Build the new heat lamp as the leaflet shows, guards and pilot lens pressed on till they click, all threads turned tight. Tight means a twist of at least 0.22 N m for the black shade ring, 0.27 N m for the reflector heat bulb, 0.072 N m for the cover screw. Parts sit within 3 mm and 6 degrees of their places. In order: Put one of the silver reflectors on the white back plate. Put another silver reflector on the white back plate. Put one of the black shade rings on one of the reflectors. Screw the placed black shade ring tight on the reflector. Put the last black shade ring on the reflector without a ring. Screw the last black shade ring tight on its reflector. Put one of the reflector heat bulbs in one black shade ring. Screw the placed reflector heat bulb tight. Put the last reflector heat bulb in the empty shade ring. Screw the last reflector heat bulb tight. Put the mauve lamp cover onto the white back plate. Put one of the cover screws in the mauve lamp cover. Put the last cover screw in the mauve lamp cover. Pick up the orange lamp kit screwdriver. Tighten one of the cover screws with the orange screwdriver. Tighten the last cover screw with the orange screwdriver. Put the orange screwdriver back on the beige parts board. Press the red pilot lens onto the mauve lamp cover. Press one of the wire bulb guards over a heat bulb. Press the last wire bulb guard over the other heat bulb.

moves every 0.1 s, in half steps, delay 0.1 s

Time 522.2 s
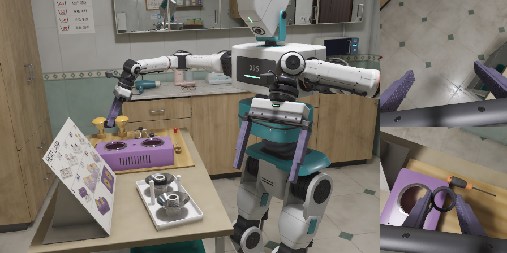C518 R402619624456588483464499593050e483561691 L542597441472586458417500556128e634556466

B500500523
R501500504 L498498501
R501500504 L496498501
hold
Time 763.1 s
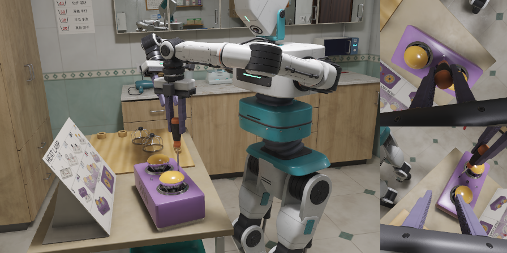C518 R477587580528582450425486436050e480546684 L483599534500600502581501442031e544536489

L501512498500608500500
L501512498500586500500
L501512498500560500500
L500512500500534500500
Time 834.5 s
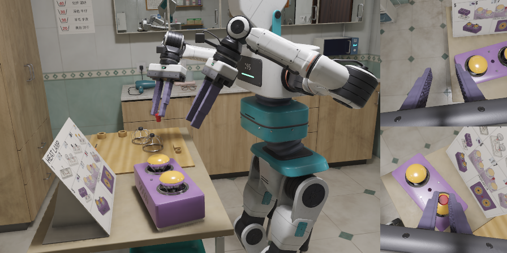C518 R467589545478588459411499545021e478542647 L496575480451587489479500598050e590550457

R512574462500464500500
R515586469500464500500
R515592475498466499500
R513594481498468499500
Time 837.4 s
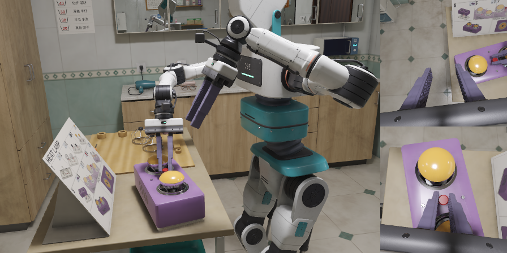C518 R472631528500588453400500499021e478568635 L496575480451587489479500598050e590549457

R498508499
R500508500
R500508500
R500510500
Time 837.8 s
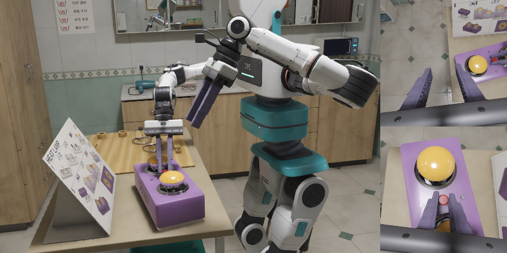C518 R472633528500588453400500499021e479569635 L496575480451587489479500598050e590549457

hold
hold
hold
R500506500
R500512500
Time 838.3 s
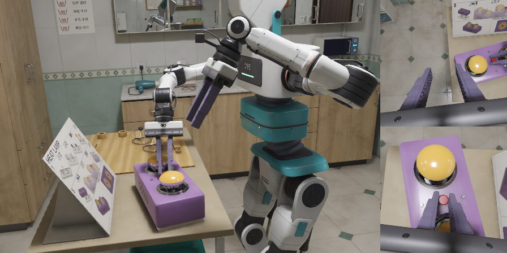C518 R472634528500588453400499499021e479570635 L496575480451587489479500598050e590549457

R500516500
R500514500
R500518500
R500524500
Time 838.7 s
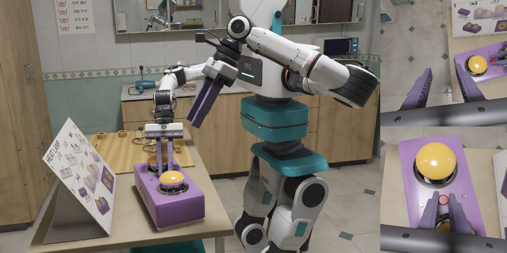C518 R472635528500588452400499499021e479571635 L496575480451586489479500598050e590549457

hold
hold
R501516498
R501510498
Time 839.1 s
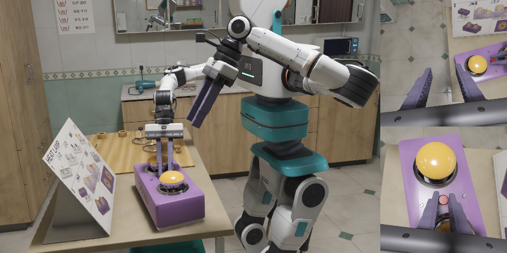C518 R472636529500588452400499499021e479571635 L496575480451586489479500598050e590549457

R501500498
R501492498501500498500
L500500500
hold
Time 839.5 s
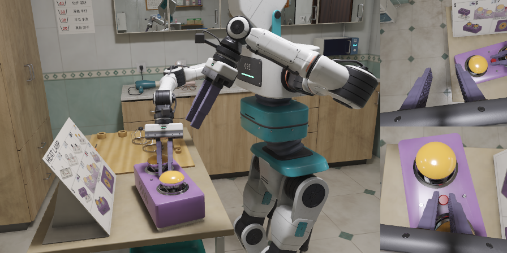C518 R472636529500588453400500499021e479571635 L496575480451587489479500598050e590550457

hold
hold
R500500500500500500500
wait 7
R500500500500500500512
hold
hold
hold
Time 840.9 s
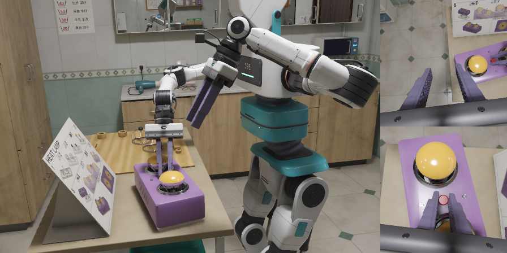C518 R472636528500588453400499499021e479570635 L496575480451587489479500598050e590549457

hold
hold
R500496500
R500470500
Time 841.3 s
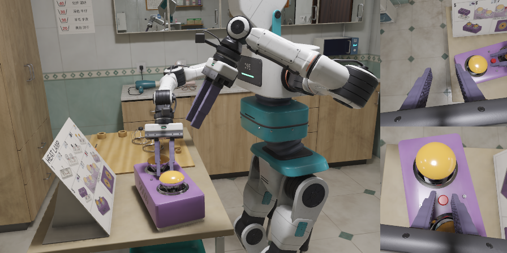C518 R472635528500588453400499499033e479570635 L496575480451587489479500598050e590549457

R496442501498504499500
R479426509498514499500
R465422515501526498503
R458426526501532498500
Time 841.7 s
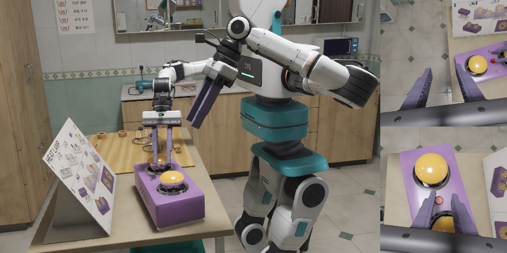C518 R467620530495588453400500510033e478563637 L496575480451587489479500598050e590549457

R457434536500534500500
R460448547502536501500
R467462555500536500500
R470478564500536500500
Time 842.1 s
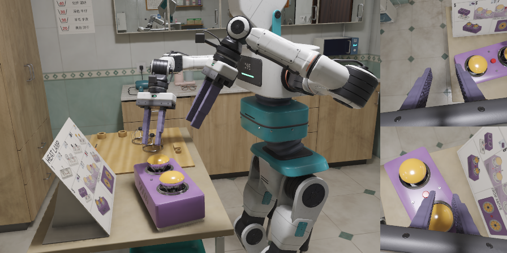C518 R459608540483588455407500536036e477555645 L496575480451587489479500598050e590550457

R474490574500536500500
R478500581501534498500
R482508588502534499500
R485516595502536501500
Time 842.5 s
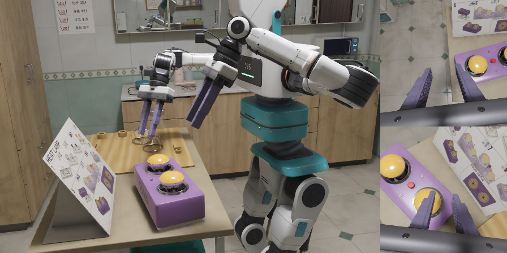C518 R454607558472588462420500560036e477553659 L496575480451587489479500598050e590550457

R488522600500534500500e515498576
R491528603501532498500
R495528604502532499500
R497530603502530499500
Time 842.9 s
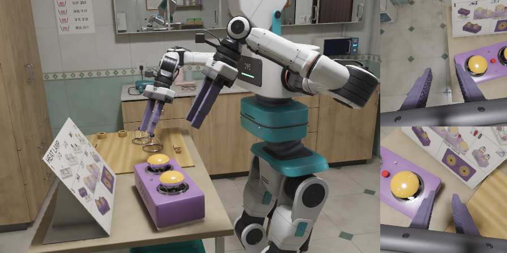C518 R452613581463588470438501578036e481555676 L496575480451587489479500598050e590550457

R500530601501530498500
R499530603500528500500
R501528604502526501500
R502526602502526499500
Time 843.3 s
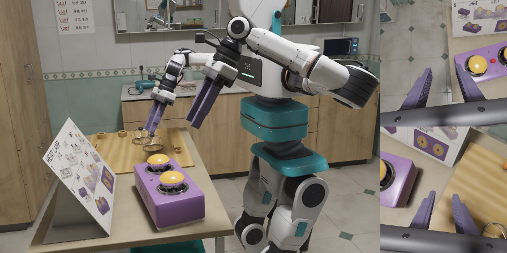C518 R452619601458588477454501589036e487558689 L496575480451587489479500598050e590550457

R504524602501526498500e552500568
R503522604500526500500
R503518604502526501500
R504518607502526499500
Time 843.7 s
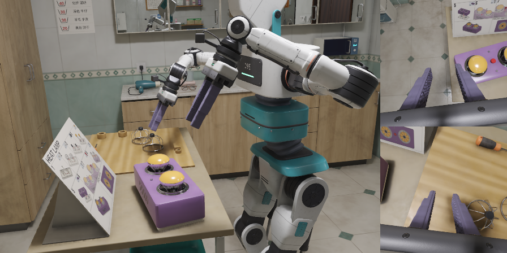C518 R452624627454588487475501597036e503559708 L496575480451586489479500598050e590549457

R504514607501524498500
R505510603501524498500
R506506595502522501500
R505504576502516501500
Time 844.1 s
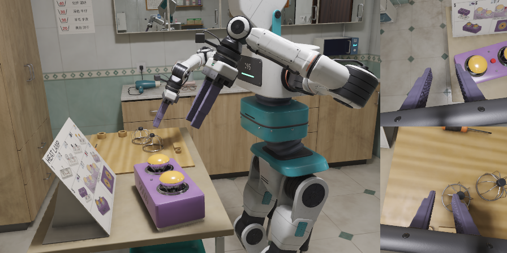C518 R454627650453588496493501600036e520559719 L496575480451587489479500598050e590549457

R502500552500512500500
R501500527
hold
hold
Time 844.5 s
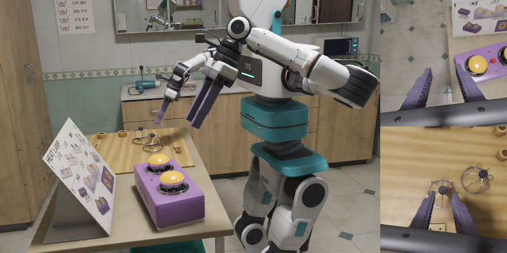C518 R454627657453588498498501600036e526559721 L496575480451587489479500598050e590549457

hold
hold
R488518497
R477538494502500501500
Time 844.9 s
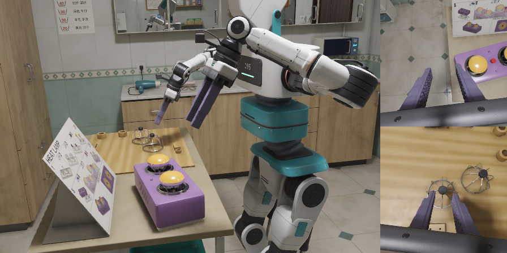C518 R454627657453588498498501600036e525559721 L496575480451587489479500598050e590549457

R472548497
R474546497
R480536499500502500500
R488528499
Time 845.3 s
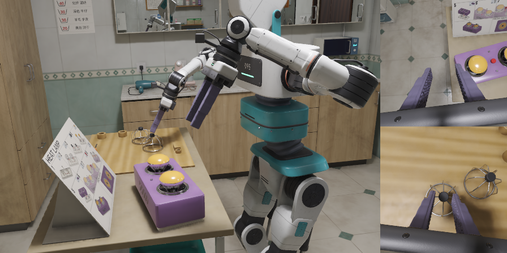C518 R448637656453588499499500600036e519561719 L496575480451587489479500598050e590549457

R490520499500500500500
R492514500
hold
R500502500
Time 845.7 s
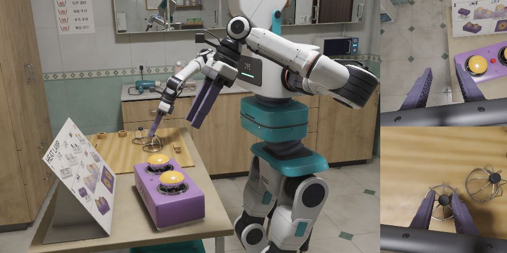C518 R446641656453589500499500600036e517562717 L496575480451587489479500598050e590549457

R500500500500500500465
hold
hold
hold
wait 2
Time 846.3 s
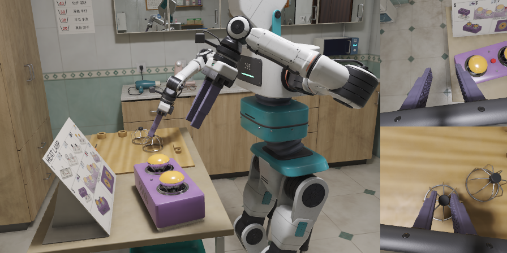C518 R446641656453589500499500600023e517562717 L496575480451587489479500598050e590549457

hold
hold
R500478500
R501458496500498500500
R508454477500494500500
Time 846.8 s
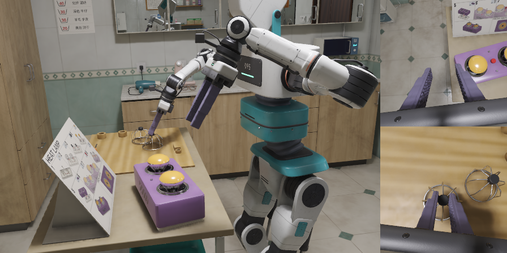C518 R446637656453588499498500600023e518561718 L496575480451587489479500598050e590549457

R516458455500486500500
R521458429500478500500e473492486
R526456412500474500500e459488476
R528456404500472500500
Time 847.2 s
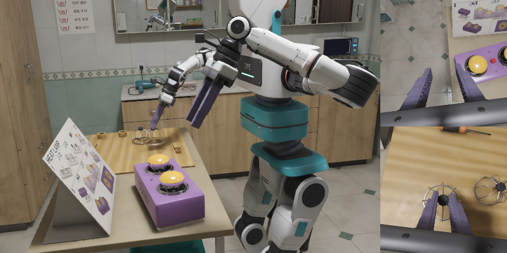C518 R450627641454588492484500599023e512559714 L496575480451587489479500598050e590549457

R528458402500472500500
R525456401500474500500
R525456401500474500500
R524458403500472500500e446482446
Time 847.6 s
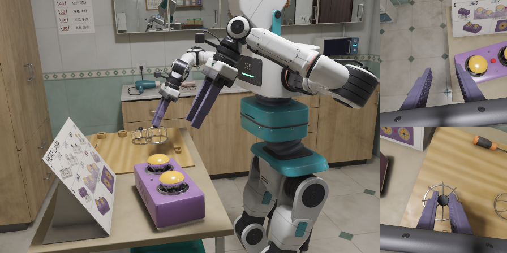C518 R456617619456588484464499593023e499557704 L496575480451587489479500598050e590549457

R522458402498472499500e450474441
R521460400498474499500
R521462400500474500500
R521464400500472500500
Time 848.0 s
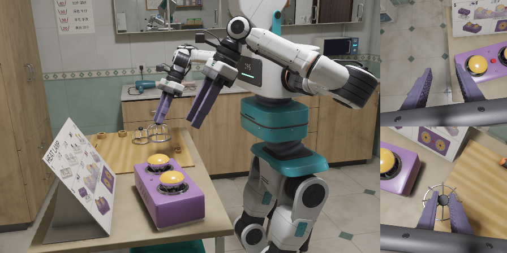C518 R461609600460588476447499585023e491553693 L496575480451587489479500598050e590550457

R521464398498472499500
R521466398498472499500
R520470396498474499500e473480416
R520474396498474501500e479478416
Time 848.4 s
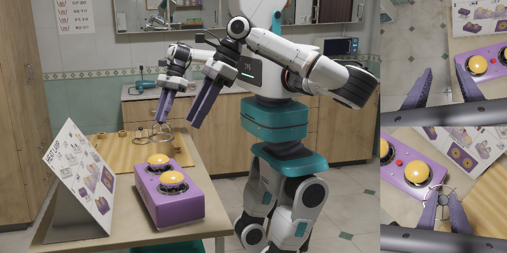C518 R466601574467589467429500570023e480548671 L496575480451587489479500598050e590550457

R520476396499472502500
R520482396500472500500
R520486394498472499500
R520492394498472501500
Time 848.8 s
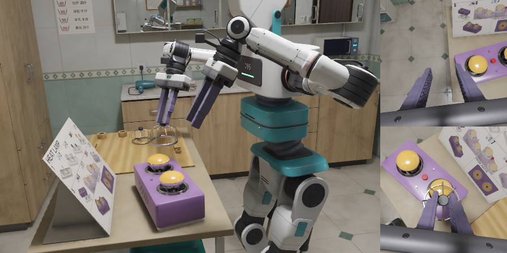C518 R470597551475589462415499553023e478546651 L496575480451587489479500598050e590549457

R522498396498470501500
R522504396498470501500
R520510396498472499500
R519518397498472499500
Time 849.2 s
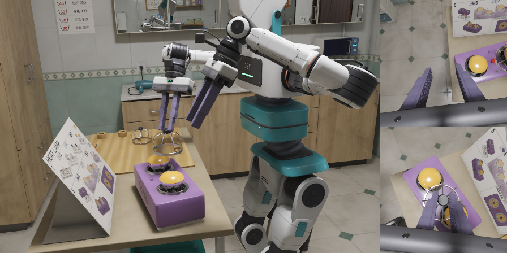C518 R475597527485589457406500533023e479548631 L496575480451587489479501598050e590549457

R519524406498474501500
R514524425498480501500
R510520449499486502500
R505510474498492501500
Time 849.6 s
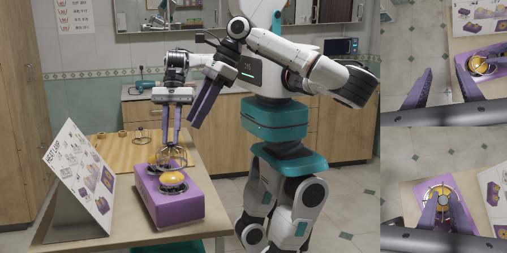C518 R479602510492589455402500517023e485551615 L496575480451587489479500598050e590549457

R500502494
hold
hold
hold
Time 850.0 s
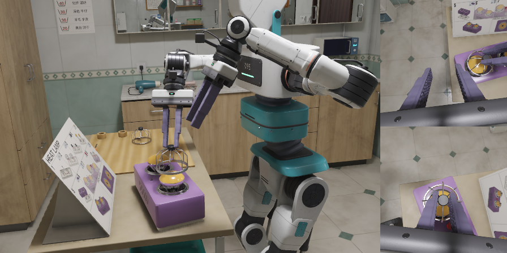C518 R479603509492588454401499516023e485552615 L496575480451587489479500598050e590549457

hold
R498520501
R496540501502500499500
R498550499
R500550500500500500500
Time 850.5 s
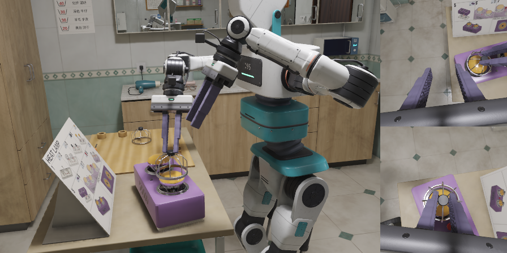C518 R478608510492589455401500516023e484554615 L496575480451587489479500598050e590549457

R500540500
R500528500
R500520500
R500516500
